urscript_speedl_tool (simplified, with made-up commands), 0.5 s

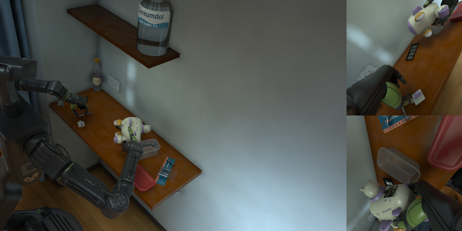R -70 1140 1214, -30 -1 96, 7 100 3, 73, tips 16 3 125, 21 92 126, 4 90 125, -12 85 121, -28 104 102. L -359 1177 1390, 9 99 8, -94 11 -32, 17, tips 15 -25 124, 15 -69 125, 6 -44 74, -10 -40 66, -21 -39 59. Base. Camera 1271, 9 62 78, 99 -14 0

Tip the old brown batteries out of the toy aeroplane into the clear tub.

right: speedl(in_tool([0.001, -0.018, -0.001, 0.07, 0.00, 0.52]), a=5)
right: rq_move(100)
right: set_thumb([0.000, 0.000, 0.000])
right: set_index([0.000, 0.000, 0.000])
right: set_middle([0.000, 0.000, 0.000])
right: set_ring([0.000, 0.000, 0.000])
right: set_little([0.000, 0.000, 0.000])
left: speedl(in_tool([0.000, 0.000, 0.000, 0.00, 0.00, 0.00]), a=5)
left: rq_move(212)
left: set_thumb([0.000, 0.000, 0.000])
left: set_index([0.000, 0.000, 0.000])
left: set_middle([0.000, 0.000, 0.000])
left: set_ring([0.000, 0.000, 0.000])
left: set_little([0.000, 0.000, 0.000])
set_base([0.000, 0.000, 0.000])
